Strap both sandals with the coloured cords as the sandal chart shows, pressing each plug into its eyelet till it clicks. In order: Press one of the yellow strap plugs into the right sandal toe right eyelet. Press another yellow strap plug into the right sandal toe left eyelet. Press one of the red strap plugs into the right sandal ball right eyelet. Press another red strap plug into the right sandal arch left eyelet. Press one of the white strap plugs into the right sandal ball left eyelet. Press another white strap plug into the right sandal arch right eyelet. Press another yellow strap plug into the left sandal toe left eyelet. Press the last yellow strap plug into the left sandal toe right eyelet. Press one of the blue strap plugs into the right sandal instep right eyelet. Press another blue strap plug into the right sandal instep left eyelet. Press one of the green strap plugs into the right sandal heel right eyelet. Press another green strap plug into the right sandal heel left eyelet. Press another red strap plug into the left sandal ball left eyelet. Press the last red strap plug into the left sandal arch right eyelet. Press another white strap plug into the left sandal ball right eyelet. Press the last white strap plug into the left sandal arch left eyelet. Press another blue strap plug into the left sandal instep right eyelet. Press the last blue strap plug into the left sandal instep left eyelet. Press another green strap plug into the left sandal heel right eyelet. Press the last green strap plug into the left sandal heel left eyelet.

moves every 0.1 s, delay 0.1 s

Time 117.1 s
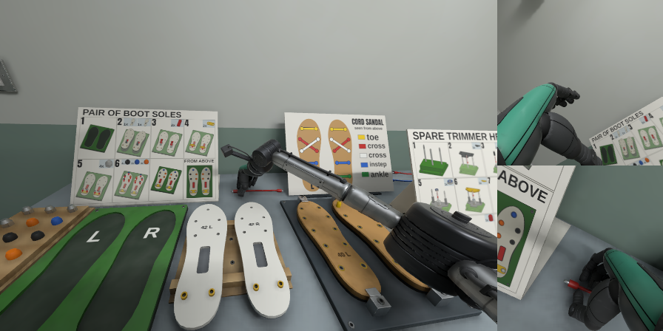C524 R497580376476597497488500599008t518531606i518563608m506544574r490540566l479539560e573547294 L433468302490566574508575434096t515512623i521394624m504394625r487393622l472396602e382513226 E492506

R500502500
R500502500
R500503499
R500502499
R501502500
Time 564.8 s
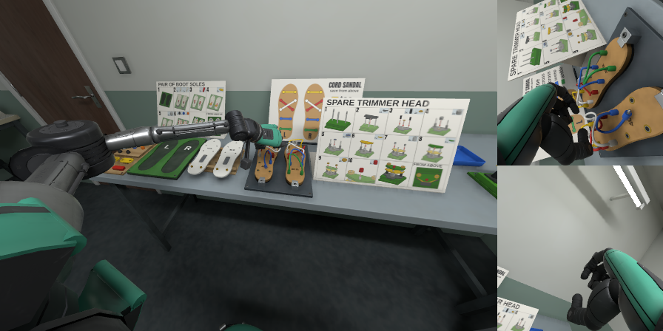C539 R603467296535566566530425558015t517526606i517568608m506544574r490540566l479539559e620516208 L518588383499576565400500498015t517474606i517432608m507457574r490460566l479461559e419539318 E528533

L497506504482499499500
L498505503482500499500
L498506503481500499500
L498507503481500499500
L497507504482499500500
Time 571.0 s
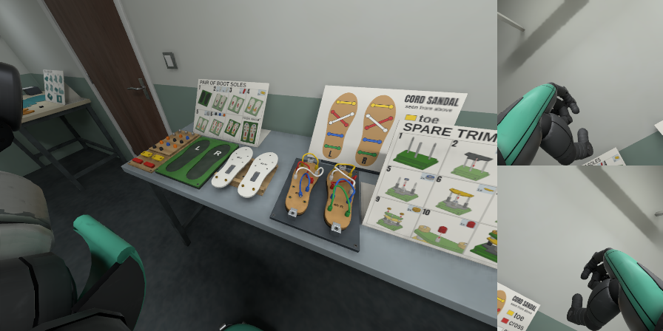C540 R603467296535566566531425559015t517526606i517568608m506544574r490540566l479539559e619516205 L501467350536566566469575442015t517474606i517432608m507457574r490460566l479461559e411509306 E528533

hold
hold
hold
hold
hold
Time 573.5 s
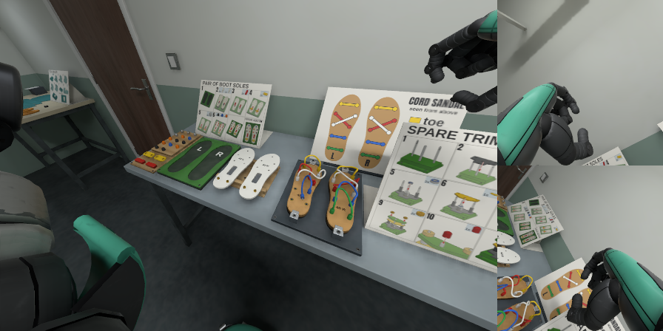C539 R574523317505588547469457585015t517526606i517568608m506544574r490540566l479539559e622534214 L501467350536566566469575442015t517474606i517432608m507457574r490460566l479461559e411509307 E528533

R478543518491484497500
R477544518490484497500
R477543518490484497500
R477544518491484497500
R477544518491484497500
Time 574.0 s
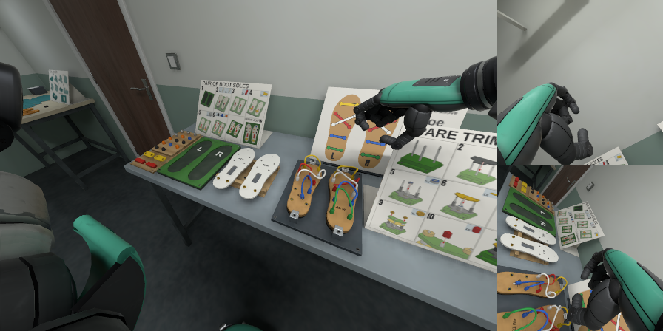C539 R562546326498595530443474578015t517526606i517568608m506544574r490540566l479539559e618540226 L501466350536566566469575442015t517474606i517432608m507457574r490460566l479461559e411509307 E528533

R476544518491484497500
R476544518491484497500e481510531
R477543518491485497500e479509531
R477543518491485497500e475510532
R477544518491485497500e471511532
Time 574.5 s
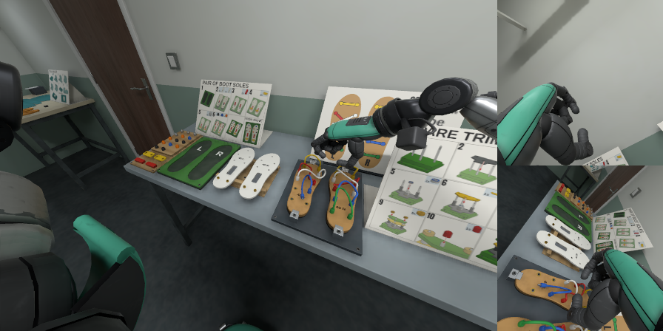C539 R550569335497599513422490562015t517526606i517568608m506544574r490540566l479539559e609546242 L501466350536566566469575442015t517474606i517432608m507457574r490460566l479461559e411509307 E528533

R478545516492485497500e468511530
R482544513494488498500e472512523
R488541509496492498500
R494536504498496499500
R498526501
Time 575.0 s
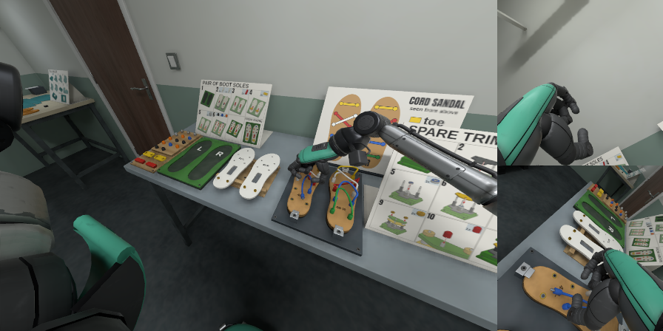C539 R541592342500600500410500544015t517526606i517568608m506544574r490540566l479539559e595552256 L501466350536566566469575442015t517474606i517432608m507457574r490460566l479461559e411509307 E528533

R500514500500500500500
R500504500
hold
hold
R501507500t500505500i501495500
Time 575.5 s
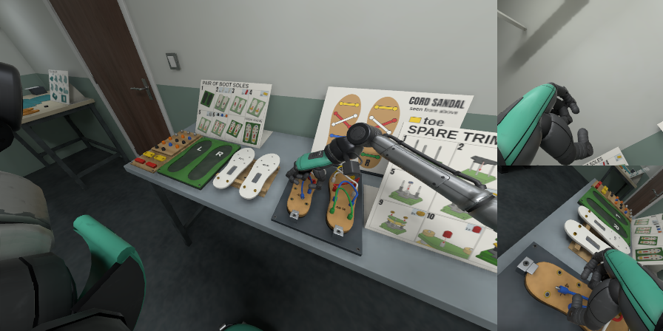C539 R541598342500600500410500544015t517526606i517568608m506544574r490540566l479539559e593555256 L501466350536566566469575442015t517474606i517432608m507457574r490460566l479461559e411509307 E528533

R502515500
R501520500
R500518500t500502499i500497499m500499499r500500499
R500513500t500499500i499500500m500499500r499500500
R500506500i500498499r499500500
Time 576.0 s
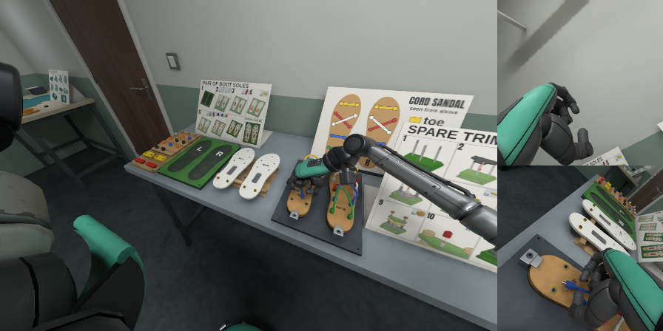C539 R541605342500600500410500544007t517531606i518562607m506544574r490540566l479539559e592558256 L501466350536566566469575442015t517474606i517432608m507457574r490460566l479461559e411509307 E528533

R500503500t501503499i501495498m500500498r500500498l500500499
R500503500t500501500i500501500m500501500r501500500l500500501
R500503500
Rm500500502
hold
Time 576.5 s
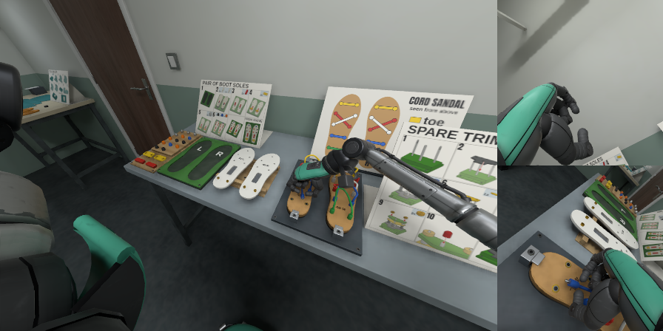C539 R541607342500600500410500544007t518531606i518563607m506544574r490540565l478539560e592560256 L501466350536566566469575442015t517474606i517432608m507457574r490460566l479461559e411509307 E528533

Rt500502500i500498500
Rt500505500i500496500
Ri500495500
Ri501495500
Ri501495500
Rt500501500i501495500
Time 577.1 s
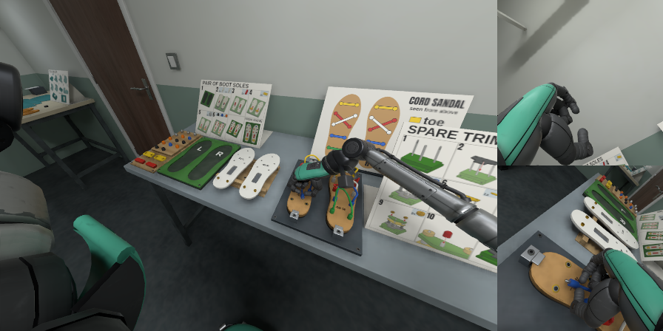C539 R541607342500600500410500544000t518536606i518559608m506543574r491540566l478539560e591560256 L501466350536566566469575442015t517474606i517432608m507457574r490460566l479461559e411509307 E528533

Rt500501500i500495500
Rt500502500i500495500
Rt500498500i500495499
Rt501502498i501497498l501500499
Rt501508496i502492495m500500497r499500498l501500497
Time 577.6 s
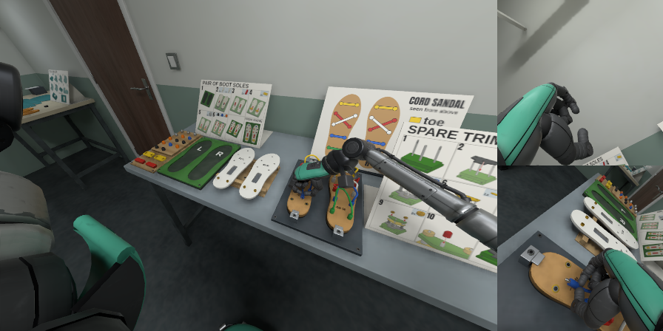C539 R541607342500600500410500544000t517536607i519553609m507543574r491540566l478539560e592560256 L501466350536566566469575442015t517474606i517432608m507457574r490460566l479461559e411509307 E528533

Rt501510495i502492495r500500497
R500499499m500500497
R500496499m500500497r500500497l501500497
R500492500m500500497r500500497
R502489499m500500497
